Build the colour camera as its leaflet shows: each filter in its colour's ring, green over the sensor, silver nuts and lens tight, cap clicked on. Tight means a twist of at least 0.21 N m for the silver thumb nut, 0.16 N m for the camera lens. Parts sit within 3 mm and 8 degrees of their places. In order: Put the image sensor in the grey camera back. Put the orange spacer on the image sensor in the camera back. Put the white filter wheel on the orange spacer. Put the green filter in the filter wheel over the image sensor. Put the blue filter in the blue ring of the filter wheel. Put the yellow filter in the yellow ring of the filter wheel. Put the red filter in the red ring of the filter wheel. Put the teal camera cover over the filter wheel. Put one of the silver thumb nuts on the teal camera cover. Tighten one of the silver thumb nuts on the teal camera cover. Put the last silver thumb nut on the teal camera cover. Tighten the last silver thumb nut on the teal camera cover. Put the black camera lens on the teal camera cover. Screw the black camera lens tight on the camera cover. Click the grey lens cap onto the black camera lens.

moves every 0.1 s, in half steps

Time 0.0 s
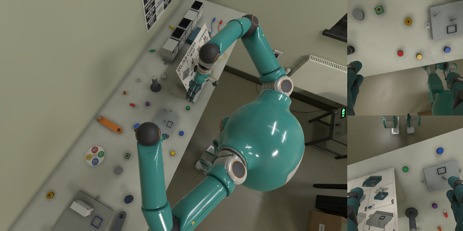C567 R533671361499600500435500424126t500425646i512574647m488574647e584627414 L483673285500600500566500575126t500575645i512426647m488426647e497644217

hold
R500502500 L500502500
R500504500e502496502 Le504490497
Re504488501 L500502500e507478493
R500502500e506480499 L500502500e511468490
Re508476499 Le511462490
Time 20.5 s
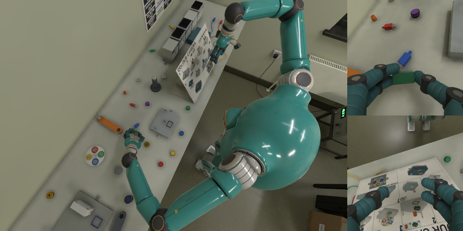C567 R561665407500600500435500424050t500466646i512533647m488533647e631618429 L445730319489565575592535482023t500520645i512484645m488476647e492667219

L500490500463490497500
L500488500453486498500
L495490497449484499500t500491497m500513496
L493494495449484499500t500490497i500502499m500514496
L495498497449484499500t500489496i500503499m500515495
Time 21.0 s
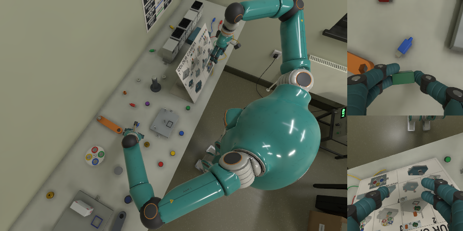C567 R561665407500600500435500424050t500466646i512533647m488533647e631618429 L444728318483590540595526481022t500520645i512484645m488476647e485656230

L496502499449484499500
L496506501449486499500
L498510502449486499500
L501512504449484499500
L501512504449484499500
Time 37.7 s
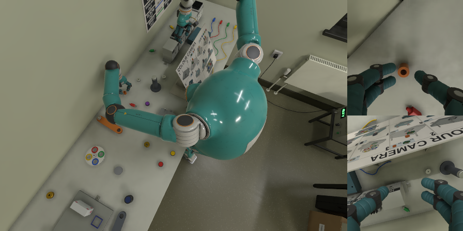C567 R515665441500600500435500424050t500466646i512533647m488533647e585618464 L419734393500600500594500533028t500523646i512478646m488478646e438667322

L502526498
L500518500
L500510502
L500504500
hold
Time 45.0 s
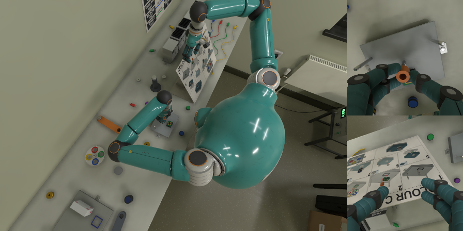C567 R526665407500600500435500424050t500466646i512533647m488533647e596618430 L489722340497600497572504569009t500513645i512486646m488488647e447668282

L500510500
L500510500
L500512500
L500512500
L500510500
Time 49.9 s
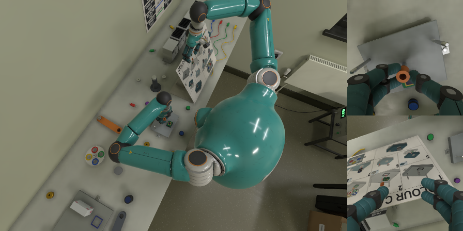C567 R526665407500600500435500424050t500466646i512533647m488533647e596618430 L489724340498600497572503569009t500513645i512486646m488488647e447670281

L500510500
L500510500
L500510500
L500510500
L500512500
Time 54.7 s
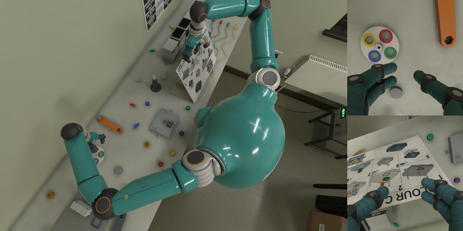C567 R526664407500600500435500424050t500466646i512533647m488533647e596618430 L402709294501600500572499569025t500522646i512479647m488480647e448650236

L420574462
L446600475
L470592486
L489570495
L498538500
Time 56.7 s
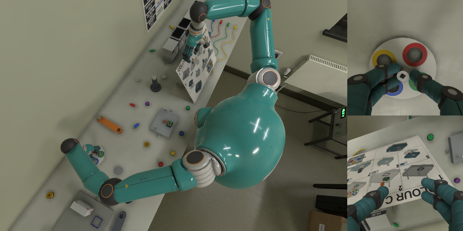C567 R526665407500600500435500424050t500466646i512533647m488533647e596618430 L389736287500600500573500569012t500514646i512485647m488485647e447664244

Lt500494500i500505500
Lt500498499i500501499m500502499
L500504500t500492496i500505497m500508497
Lt500487493i500511495m500513495
Lt500483492i500514495m500515495
Li500512496m500514495
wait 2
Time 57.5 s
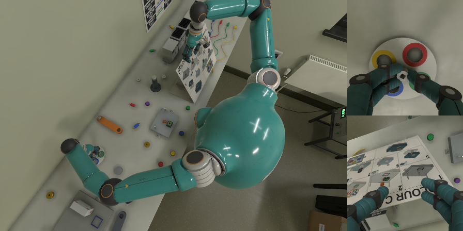C567 R526665407500600500435500424050t500466646i512533647m488533647e596618430 L389737287500600500573500568006t500511645i512488646m488488646e447664244

L512478517500502500500
L527456537500506500500
L545448563500518500500
L562456585500528500500
L571464596500532500500
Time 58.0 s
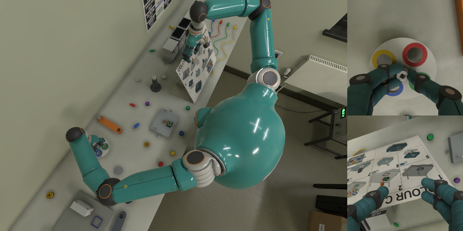C567 R526664407500600500435500424050t500466646i512533647m488533647e596618430 L398727301500600500581500558006t500511645i512488646m488487646e446660244

L569472594500532498500
L557480577500526498500
L540486555500518500500
L522494527500510500500
L507498507
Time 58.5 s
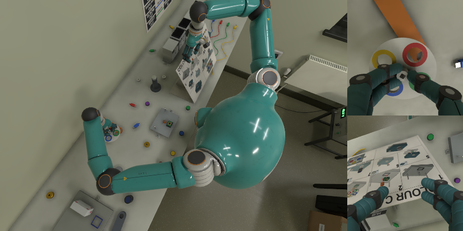C567 R526665408500600500435500424050t500466646i512533647m488533647e596618430 L411722318500600500592500540006t500511645i512488646m488487646e445660252

hold
hold
B499500500
B493497500
B482492500
B468487500
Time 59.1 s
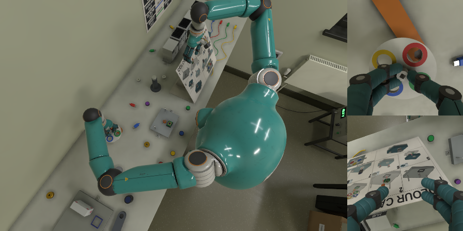C567 R528665407500600500435500424050t500466646i512533647m488533647e600618429 L414723318501600500592500540006t500511645i512488646m488487646e448660251

B457483500
B450480500
B446479500
B445479500
B449480500
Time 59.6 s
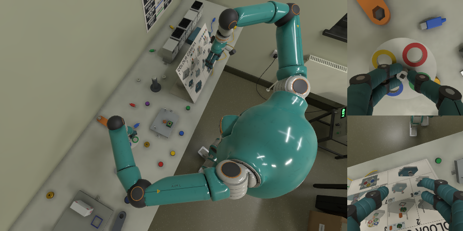C567 R557665397500600500435500424050t500466646i512533647m488533647e627618419 L443722308500600500592500540006t500511645i512488646m488487646e476660242

B455482500
B465486500
B477490500
B490496500
hold
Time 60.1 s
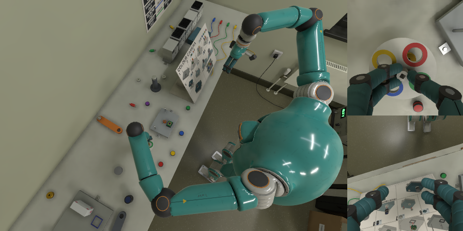C567 R576664391499600500435500424050t500466646i512533647m488533647e645618414 L461722302500600500592500540006t500511645i512488646m488487646e494660236

hold
hold
hold
hold
hold
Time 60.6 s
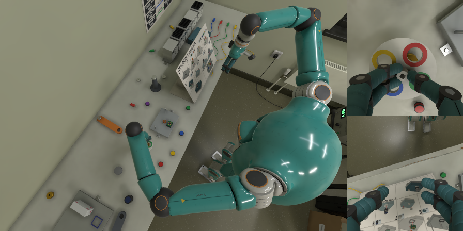C567 R575664391500600500435500424050t500466646i512533647m488533647e644618414 L460722302500600500592500540006t500511645i512488646m488487646e493660236

hold
hold
hold
L502470502500506500500
L505442507500512500500
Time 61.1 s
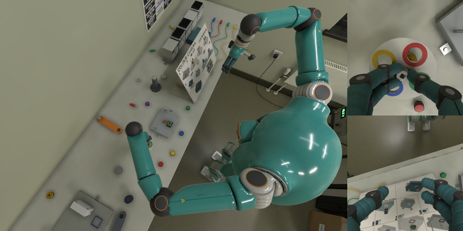C567 R574665391500600500435500424050t500466646i512533647m488533647e644618414 L460720302500600500592500539006t500511645i512488646m488487646e493659236

L523432533500518500500
L544440559500522500500
L557460581500522500500
L564484590500522500500
L567502592500522500500
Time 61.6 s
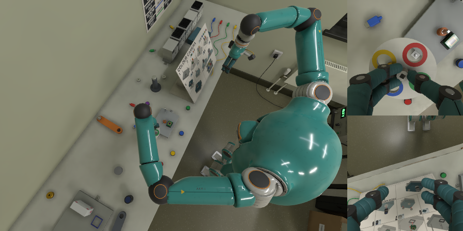C567 R574665391500600500435500424050t500466646i512533647m488533647e644618414 L472707319500600500598500520006t500511645i512488646m488487646e492655248

L564512586500522500500
L549522566500518500500
L530528540500510500500
L513520519500504500500t500486493i500512495
hold
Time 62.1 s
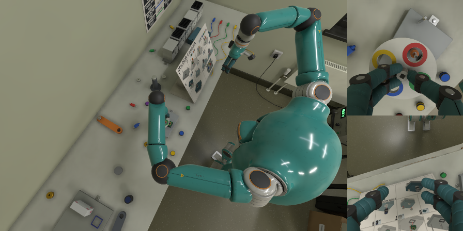C567 R574665391500600500435500424050t500466646i512533647m488533647e644618414 L483712335500600499600500506006t500511645i512488646m488487646e493659262

hold
hold
L513508508
L524516517
L524520517
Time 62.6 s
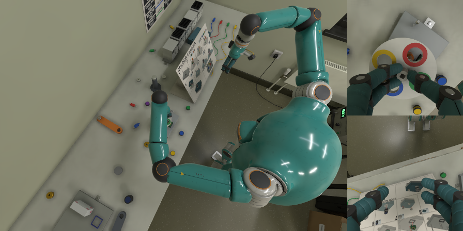C567 R574665391500600500435500424050t500466646i512533647m488533647e645618414 L487715337500600500600500506006t500511645i512488646m488487646e494660263

L520518514
L515518510
L509518505
L502516502
L500512502
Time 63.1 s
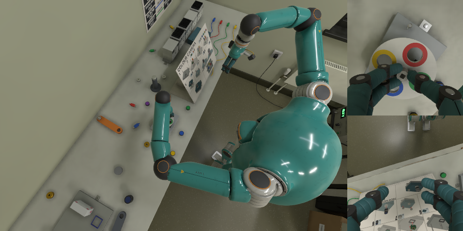C567 R574665391500600500435500424050t500466646i512533647m488533647e645618414 L489720339500600500600500506006t500511645i512488646m488487646e495663265

L500506500
hold
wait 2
L500500500
L500502502
L500504502
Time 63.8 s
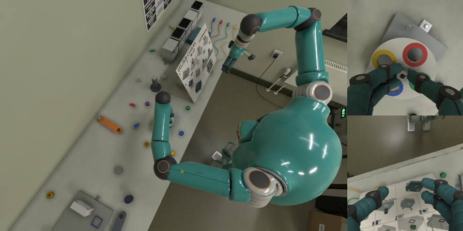C567 R574665391500600500435500424050t500466646i512533647m488533647e645618414 L489720339500600500600500506006t500511645i512488646m488487646e495664265

L500504500
L500506500
L500506500
L500508500
L500508500
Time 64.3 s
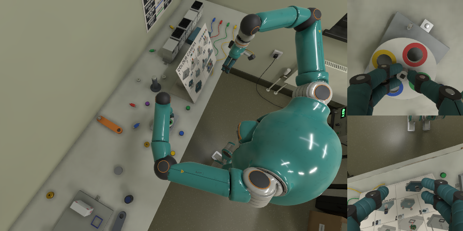C567 R574665391500600500435500424050t500466646i512533647m488533647e645618414 L489722339500600500600500506006t500511645i512488646m488487646e495664265

L500508500
L500508500
L500510500
L500510500
L500508500
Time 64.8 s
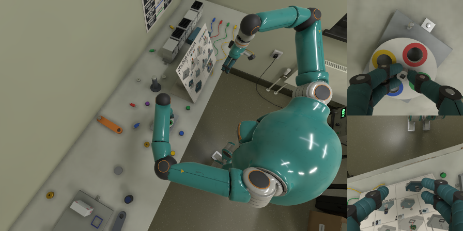C567 R574665391500600500435500424050t500466646i512533647m488533647e645618414 L489725339500600500600500506006t500511645i512488646m488488646e495666265

L500508500
L500508500
L500506500
L500504500
hold
hold
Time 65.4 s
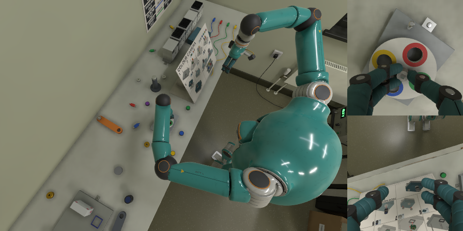C567 R574665391500600500435500424050t500466646i512533647m488533647e645618414 L489726339500600500600500506006t500511645i512488646m488488646e495666265

Lt500493497i500506497m500507497
L500500500t500501500i500501500m500501500
Lt500501500i500498500m500498500
Lt500502500i500497500m500497500
Lt500503500i500496500m500496500
hold
Lt500503500i500497500m500497500
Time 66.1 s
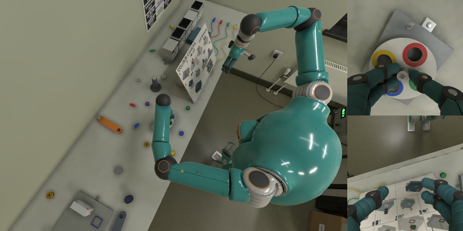C567 R574665391500600500435500424050t500466646i512533647m488533647e644618414 L489726339500600500600500506014t500515645i512484646m488483646e495666265

L500498500i500499500
L500490500t500502500
L504478501m500501500
L525472507500508500500t500501500m500501500
L550474512500518500500t500501500
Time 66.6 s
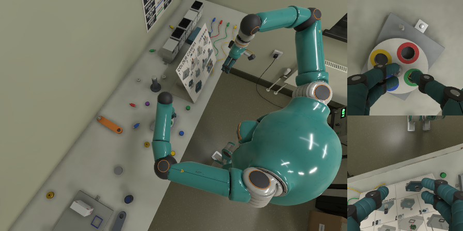C567 R574664391500600500435500424050t500466646i512533647m488533647e645618414 L493721340500600500600500502017t500518645i512483646m488483646e495665266

L582490513500534500500
L605510516500548500500
L604522537500554500500
L591524563502554498500t500505500i500495500m500495500
L574528585500554498500t500509500i500491500m500491500
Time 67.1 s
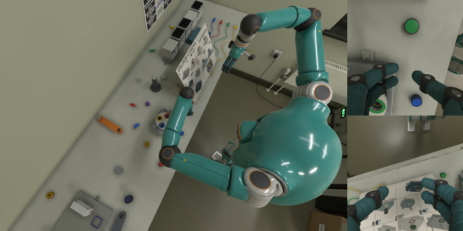C567 R574665391500600500435500424050t500466646i512533647m488533647e644618414 L519725351500600500590500457023t500521645i512481646m488481646e499667277

L555530594500552500500
L540534571502540500500t500505500
L528534543502524500500
L515522518
L505506505500502500500
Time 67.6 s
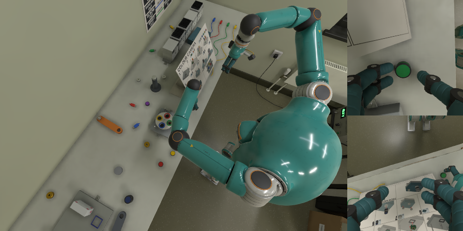C567 R574665391500600500435500424050t500466646i512533647m488533647e644618414 L527733365500600500576500435036t500527645i512474646m488474646e508670294

hold
hold
L496512499
L494524499
L496524499
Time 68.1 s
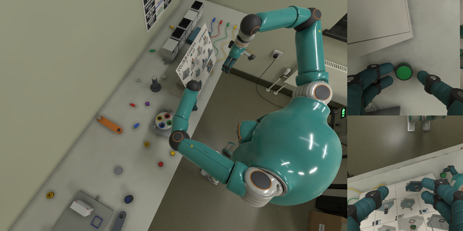C567 R574665391500600500435500424050t500466646i512533647m488533647e645618414 L526736365500600500576500435036t500527645i512474646m488474646e509671293

L498516500
L500508500
hold
hold
Lt500496500i500503500m500504500
Lt500492500i500507500m500507500
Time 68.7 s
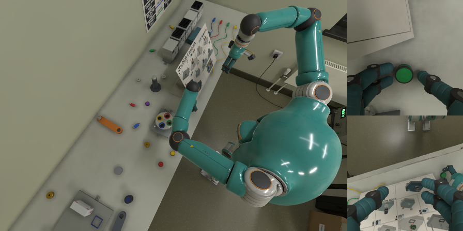C567 R574665391500600500435500424050t500466646i512533647m488533647e645618414 L526737365500600500576500435035t500527645i512475646m488474646e509672293

Lt500497500i500502500m500502500
Lt500498500i500502500m500502500
Lt500496500i500504500m500505500
Lm500505500
Lt500496500i500504500m500505500
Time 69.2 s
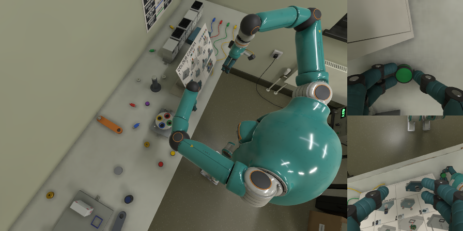C567 R574665391500600500435500424050t500466646i512533647m488533647e645618414 L526737365500600500576500435022t500520646i512480647m488481647e509672293

Lt500498499i500501499m500501499
Lt500494497i500504498m500504498
Lt500490496i500507497m500507497
hold
Li500507498
Lt500491497
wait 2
L488478487
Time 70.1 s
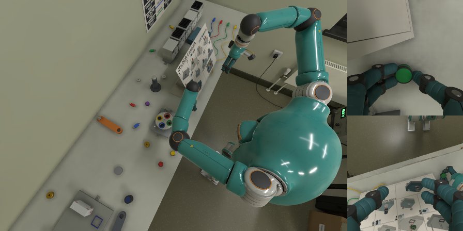C567 R574665391500600500435500424050t500466646i512533647m488533647e645618414 L526737365500600500576500435020t500519645i512481646m488482646e509672293

L476454473
L458442453
L446448439500494500500
L453462448500466500500
L467474462500438500500
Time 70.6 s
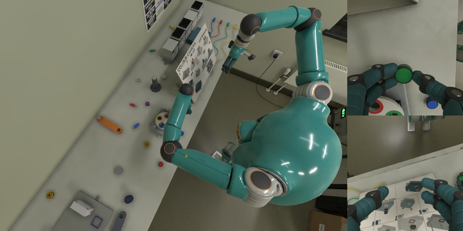C567 R574664391500600500435500424050t500466646i512533647m488533647e645618414 L515724353500600501583501444020t500518645i512481646m488482646e500665280

L472480467500428500500e487502465
L472482469500426500500
L472484467498426498500
L472484467498426498500
L470484470500424500500
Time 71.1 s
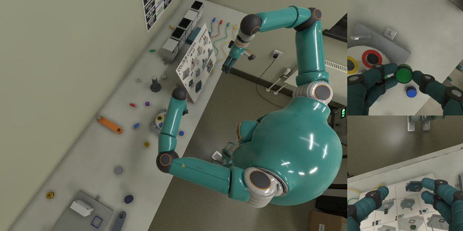C567 R574665391500600500435500424050t500466646i512533647m488533647e645618414 L508719344500600500599500511020t500518645i512481646m488482646e496665270

L470486468500426502500
L472488467498426500500
L472490467498428500500
L474500473500444500500
L481508478500464500500
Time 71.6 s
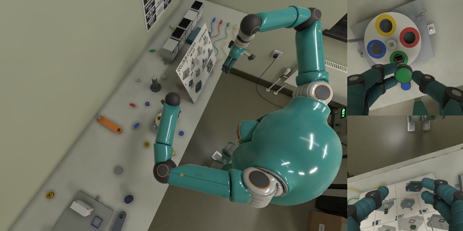C567 R574665391500600500435500424050t500466646i512533647m488533647e645618414 L500717335500600500572500570020t500518645i512481646m488482646e494664261

L491506489498484500500
L496502497500496500500
L500500500
hold
L500502502
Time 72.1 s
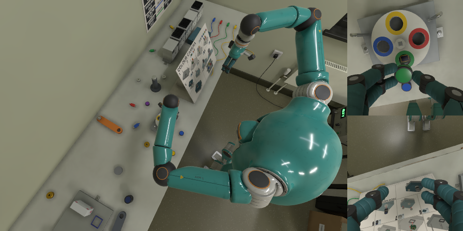C567 R574665391500600500435500424050t500466646i512533647m488533647e645618414 L498718334500600500566500575020t500518645i512481646m488482646e494665260

L495512505
L491522509
L493528509
L495526507
L496520503
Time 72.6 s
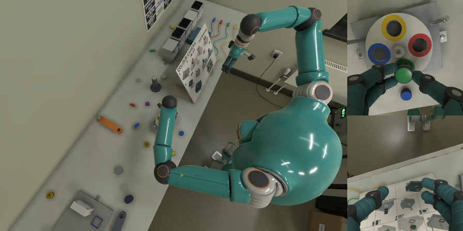C567 R574665391500600500435500424050t500466646i512533647m488533647e645618414 L497724336500600500566500575020t500518645i512481646m488482646e495667261

L500514500
L500512500
L500510500
L500506500
L500504500
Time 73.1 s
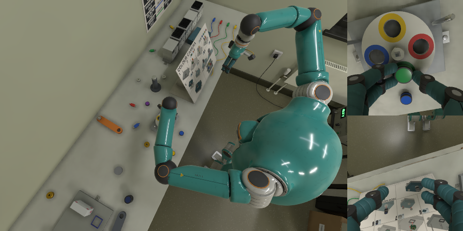C567 R574665391500600500435500424050t500466646i512533647m488533647e645618414 L497726336500600500566500575020t500518645i512481646m488482646e495669261

hold
hold
Lt500493498i500506499m500505499
Lt500498500i500502500m500502500
Lt500501500i500499500m500499500
